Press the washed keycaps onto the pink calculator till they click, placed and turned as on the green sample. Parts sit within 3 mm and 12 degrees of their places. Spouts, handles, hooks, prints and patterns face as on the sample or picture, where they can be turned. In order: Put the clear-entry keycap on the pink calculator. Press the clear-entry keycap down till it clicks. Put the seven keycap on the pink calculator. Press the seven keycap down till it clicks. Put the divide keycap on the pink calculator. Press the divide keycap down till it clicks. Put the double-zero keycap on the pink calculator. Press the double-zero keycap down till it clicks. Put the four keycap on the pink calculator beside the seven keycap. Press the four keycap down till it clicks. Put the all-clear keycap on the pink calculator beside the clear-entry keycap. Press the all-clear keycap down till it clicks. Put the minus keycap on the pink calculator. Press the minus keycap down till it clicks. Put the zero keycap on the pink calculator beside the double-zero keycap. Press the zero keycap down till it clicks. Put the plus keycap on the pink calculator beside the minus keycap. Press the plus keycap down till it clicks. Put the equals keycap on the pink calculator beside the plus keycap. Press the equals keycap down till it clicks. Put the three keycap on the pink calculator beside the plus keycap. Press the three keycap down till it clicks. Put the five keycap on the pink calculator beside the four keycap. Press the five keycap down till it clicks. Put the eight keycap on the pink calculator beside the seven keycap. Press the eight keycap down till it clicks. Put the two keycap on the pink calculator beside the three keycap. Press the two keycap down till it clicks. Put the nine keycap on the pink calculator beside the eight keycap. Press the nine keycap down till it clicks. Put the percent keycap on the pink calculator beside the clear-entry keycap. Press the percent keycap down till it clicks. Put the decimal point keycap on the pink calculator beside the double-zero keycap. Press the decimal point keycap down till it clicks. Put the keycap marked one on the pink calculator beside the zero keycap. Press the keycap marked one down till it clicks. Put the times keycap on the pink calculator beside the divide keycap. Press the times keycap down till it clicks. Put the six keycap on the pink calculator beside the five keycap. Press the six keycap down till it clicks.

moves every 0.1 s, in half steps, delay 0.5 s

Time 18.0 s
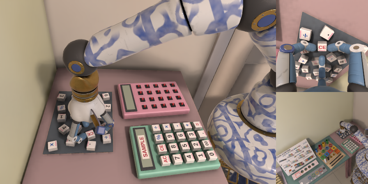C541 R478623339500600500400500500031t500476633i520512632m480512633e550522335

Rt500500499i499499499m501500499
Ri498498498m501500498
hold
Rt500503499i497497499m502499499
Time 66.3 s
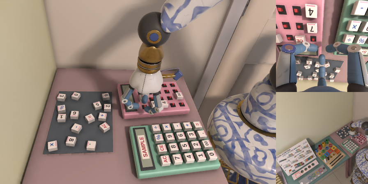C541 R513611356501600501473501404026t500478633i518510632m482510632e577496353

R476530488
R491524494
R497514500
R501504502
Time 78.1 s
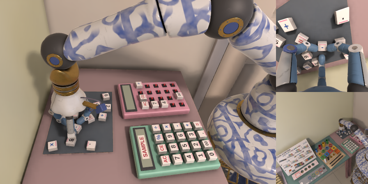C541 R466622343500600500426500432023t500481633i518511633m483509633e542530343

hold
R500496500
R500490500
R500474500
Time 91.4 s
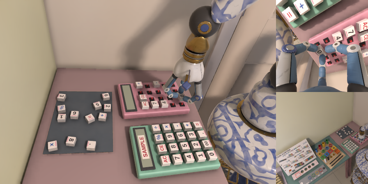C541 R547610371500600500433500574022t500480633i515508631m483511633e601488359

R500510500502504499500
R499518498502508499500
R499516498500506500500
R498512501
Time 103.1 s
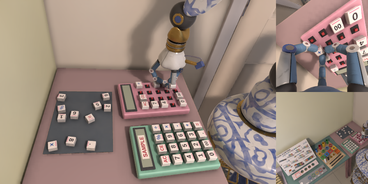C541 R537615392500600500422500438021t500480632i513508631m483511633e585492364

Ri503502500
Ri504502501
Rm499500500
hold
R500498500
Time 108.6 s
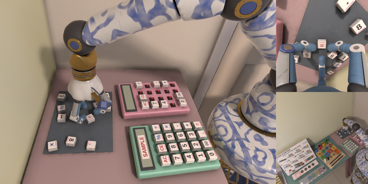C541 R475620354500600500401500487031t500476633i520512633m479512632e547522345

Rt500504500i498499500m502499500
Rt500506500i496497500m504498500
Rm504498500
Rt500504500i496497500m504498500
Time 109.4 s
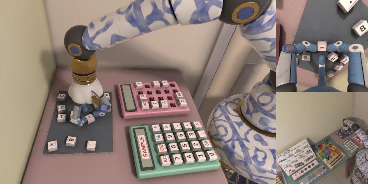C541 R475622354500600500401500487025t500480633i518511633m482510632e547523344

hold
hold
R500496500
R500488500
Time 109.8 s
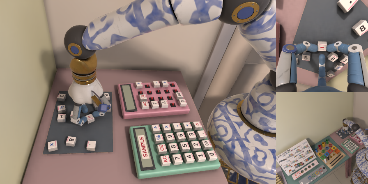C541 R475622354500600500401500487023t500480633i517511633m484509632e547523344

R500472500
R504458502500498500500
R521448512500486500500
R539448523500472500500
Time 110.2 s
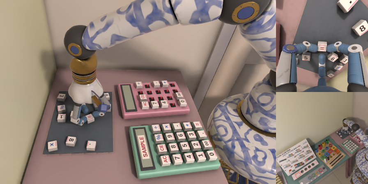C541 R475622354500600500401500487022t500480633i517511633m486508631e547523344

R561466537500464500500
R578488547500462500500
R585496552500464497500
R586498551500464497500
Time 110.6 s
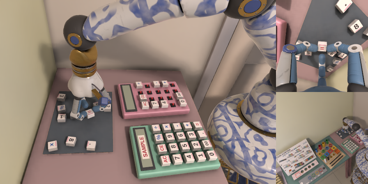C541 R476615354500600500401500485022t500480633i517511633m486508631e548520344

R586500551499464498500
R586500551499464498500
R585500550502464499500
R584500551502464499500
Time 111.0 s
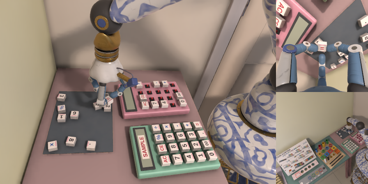C541 R490609363499600500409499459022t500480633i517511633m486508631e559508349

R585500552500464497500
R585500552500464497500
R582500549499464498500
R580500546499464498500
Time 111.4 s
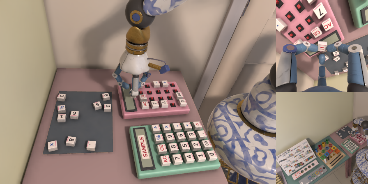C541 R508609375499600499423499436022t500480633i517511633m486508631e571499356

R567500538502464499500
R552502531502466499500
R535508521500474497500
R522510514499484498500
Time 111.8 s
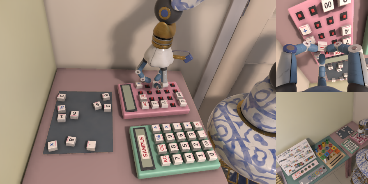C541 R527609386499600500444499417022t500480633i517511633m486508631e582493362

R509506506500492500500
hold
R500500500502500499500
hold
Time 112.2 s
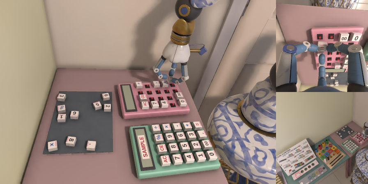C541 R540610394499600500467500405022t500480633i517511633m486508631e592490366

hold
R500510500
R501520502500498500500
R501518502
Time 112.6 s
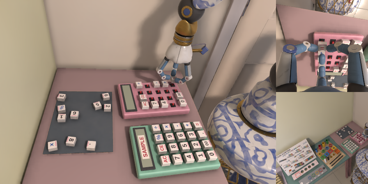C541 R542611396500600500473500404022t500480633i517511633m486508631e592490366

R500510500
R500506500
R500506500
hold
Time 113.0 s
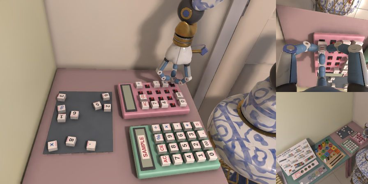C541 R543613396500600500473500404022t500480633i517511633m486508631e591490367

hold
hold
Rt500501499i499498499
Rt500500501i499500500
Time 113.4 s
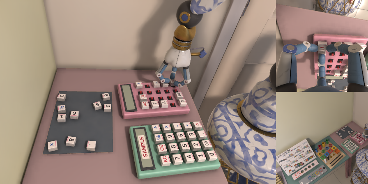C541 R543615396500600500473500404022t500480633i517511633m486508631e589491367

Rt500499500i501501500m499501500
Rt500498500i502501500m498501500
Rm497502500
Ri501500500m497501501
R500496500t500499499m498501501
R500490500t500500499i500499500m498501501
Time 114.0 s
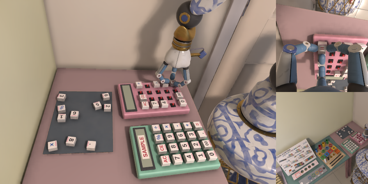C541 R543615396500600500473500404022t500480633i517511633m486508631e588491367

R506490501t500506500i495497500m504498501
R511498502t500506500
R511502502i495497500
R506500501t500504500i495497500m505497500
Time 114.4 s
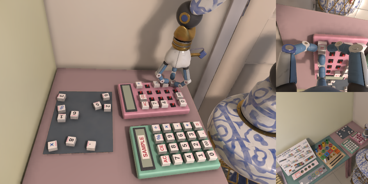C541 R543615396500600500473500404026t500478633i519512633m483510631e588491367

Rt500504500
Rt500500499i499499499m501499499
Rt500502498i496497497m504497497
Rt500502500i498498500m502499500
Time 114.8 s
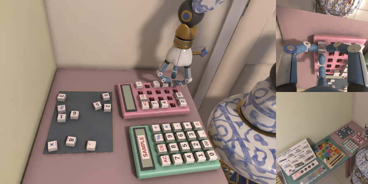C541 R544614396500600500473500404020t500483633i516510633m485509633e590491367

Rt500504501i496498501m504498501
Rt500504501i497498501
Rt500505500i496498500m504498500
Rt500505500i495497500m505497500
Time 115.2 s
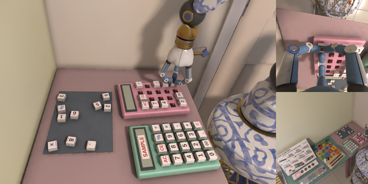C541 R545614396500600500473500404011t500486633i512507633m489507633e591491367

R500502500t500505500
R500504500t500503498i496498497m504498497
R500508500t500504497i495497496m505497496
R500510500i494497496
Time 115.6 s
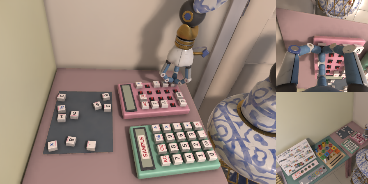C541 R545614396500600500473500404003t500490633i508505633m492505633e591491367

R500512500
R501514502t500506497i491495495m508495495
R501514502t500508495i488494492m512493492
Rt500508495
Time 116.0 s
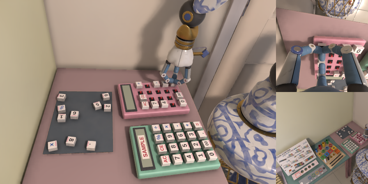C541 R544614396500600500473500404000t500493634i507504635m493504635e590491367

hold
Ri488494492
hold
R497504500
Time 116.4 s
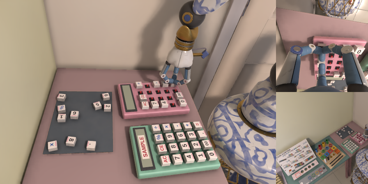C541 R544615396500600500473500404000t500494633i507503633m493504633e590491367

R489484498
R465476493500494500500t500505496i490496493m509495493
R434482484500486500500t500496498i500501496m500500496
R410494478500482500500t500487501i510507499m489506499e444518491
R402500477500480500500t500484501i514509500m486508500
R402500477500478500500t500487501
R402500477500478503500
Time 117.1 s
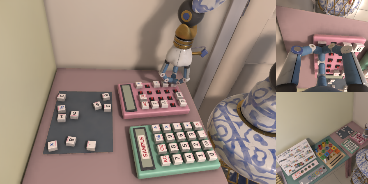C541 R542613396500600500474500403000t500494633i507503634m494503634e590491367

R400500478500478503500m497502500
R400500478500478503500
R402500477500480500500
R402500477500480500500
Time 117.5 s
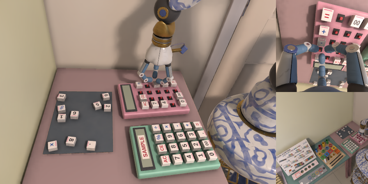C541 R523611391501600500488500401022t500480633i516509632m484509632e580494365

R401502475500478503500
R402500477500478503500
R402500477500480503500e441560493
R400500478500480503500
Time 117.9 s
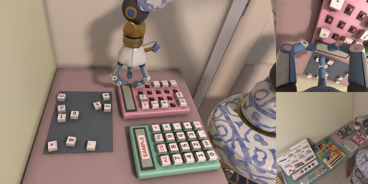C541 R502611385501600500504500400031t500476633i521512633m480512633e567501365

R402502477500478503500
R403504479500478503500
R417514481500480503500
R436526487501480502500
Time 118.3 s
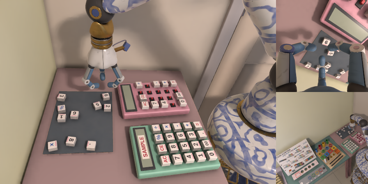C541 R480611380501600500520500402032t500476633i521512633m479512633e553513365

R460530492501482502500
R480528497500488503500
R494520499500492503500
hold
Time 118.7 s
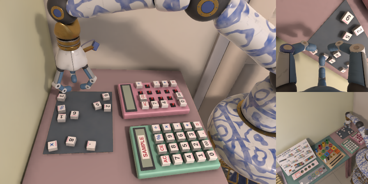C541 R459612374501600500536500407032t500476633i521512633m479512633e540531364

hold
hold
R498504501
R498510501
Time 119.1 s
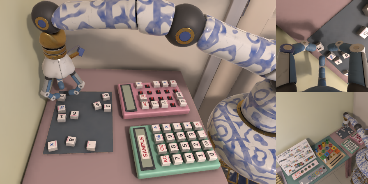C541 R452618372500600500546500411032t500476633i521512633m479512633e533548365

R501514502
R501512502
R500506500
R500504500
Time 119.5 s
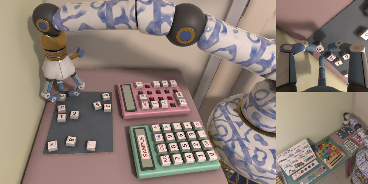C541 R452619372500600500547500412032t500476633i521512633m479512633e533548365

hold
hold
Rt500504500i497498500m503499500
Rt500507500i495497500m505497500
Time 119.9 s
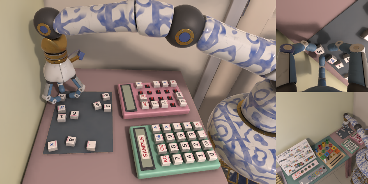C541 R452622373500600500547500412032t500476633i521512633m479512633e532549365

hold
Rt500504500i495498500m505497500
Rt500500498i498499498m503498497
hold
Rm502497497
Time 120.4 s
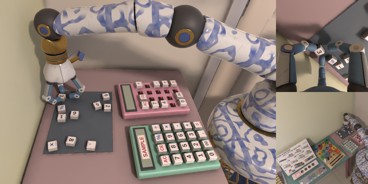C541 R452622373500600500547500412028t500478633i520511633m481511633e532549365

hold
Rt500502499m500498500
hold
hold
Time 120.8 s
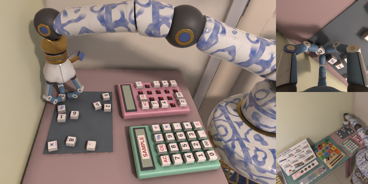C541 R452622373500600500547500412022t500480633i515509632m483511633e532549365

R500496500
R500488500
R500476500
R503462500500504500500
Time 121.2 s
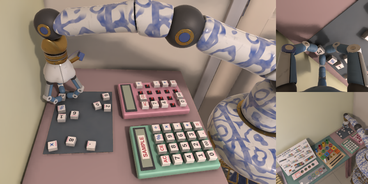C541 R452622373500600500547500412022t500479632i515509631m483510632e532549365

R516452501500520500500
R532448504500538500500
R556462509500560500500
R574480511499576498500m501497498
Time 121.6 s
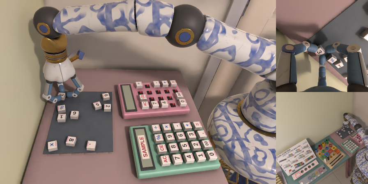C541 R452620373500600500547500412022t500480632i515509631m483511633e533548365

R584492513499580498500e554412476
R585498512500582500500e553426474
R585500512502582499500e552436477
R587500514500582497500e549446479
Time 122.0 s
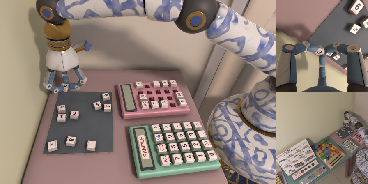C541 R457610373499600500528501404022t500480632i515509631m483511633e536539364

R585500512500582497500
R585500512500582497500
R585500512500582497500
R585500512500582497500
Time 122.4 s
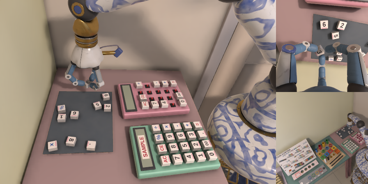C541 R474609376499600500467499406022t500480632i515509631m482510632e548519360

R585500512500582497500
R585498512499582498500
R584498511499582498500
R583500512500582497500
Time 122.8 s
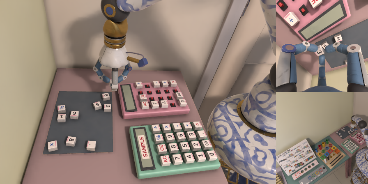C541 R493609379499600500418499443022t500480632i515509631m482510632e559507356

R581500513500582497500e545478490
R578500513500578497500
R567502508500568497500
R552506507502556499500
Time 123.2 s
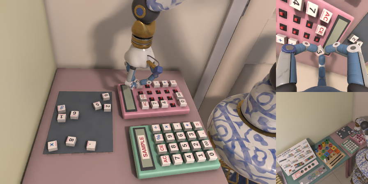C541 R512609382499600499400499502022t500480632i515509631m482510632e571499354

R534508505502538499500
R520508503500520497500
R510504503
R503502500
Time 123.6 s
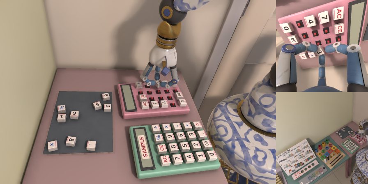C541 R530609385499600499419500559022t500480632i515509631m482510632e581494353

hold
hold
R499512498500496500500
R499522498500494500500
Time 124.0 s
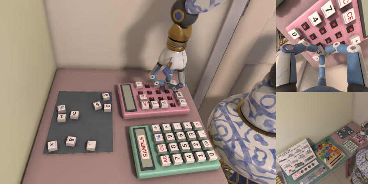C541 R536611386500600500436500577022t500480632i515509631m482510632e586492353

R498520501
R500512500
R500506500
R500504500
hold
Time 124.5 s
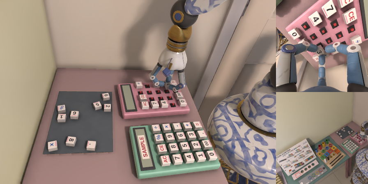C541 R536612386500600500435500576022t500480632i515509631m482510632e584493353

hold
hold
Rt500501500m501499500
Rt500499500m501500500
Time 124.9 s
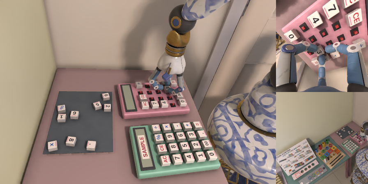C541 R536615386501600500434500575022t500480632i515509631m482510632e582494353

Ri501501500m499501500
Rt500498500i502501500m498501500
Rt500498500
Rm498501500
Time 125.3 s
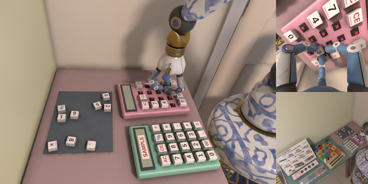C541 R536615386500600500434500575022t500480632i515509631m482510632e581494353

R500496500m498501500
R500488500
R506488501t500506500i497498501m504498501
R514496505t500511500m509495500
